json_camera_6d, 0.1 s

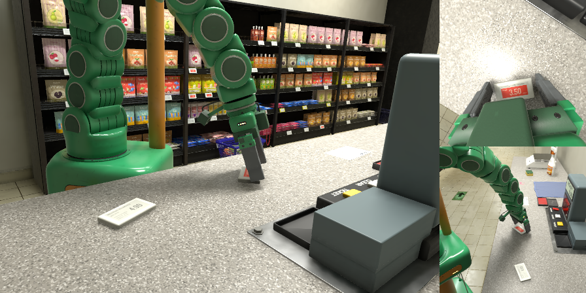R 83 43 725, 29 93 21, -17 27 -95, 94. Camera 266, 4 -96 -28
{"arm": {"position": [0.083, 0.043, 0.725], "rotation": [0.941, -0.239, -0.238, -0.171, 0.270, -0.948], "gripper": 0.094}}

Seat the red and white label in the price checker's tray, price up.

{"arm": {"position": [0.082, 0.045, 0.726], "rotation": [0.941, -0.240, -0.238, -0.170, 0.270, -0.948], "gripper": 0.094}}
